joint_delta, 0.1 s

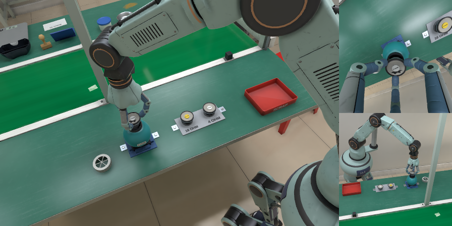R joints -25 26 85 -5 59 -161, 482 232 140, 0 1 -100, -99 -15 0, 42, tips 0 -28 146, 25 15 145, -25 14 145. Torso joints 162. Base. Camera 57 443 709, 48 -41 -78, -72 -69 -8

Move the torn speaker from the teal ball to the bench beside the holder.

R499495493500513500485t500518493i478488489m522487490 B500500500
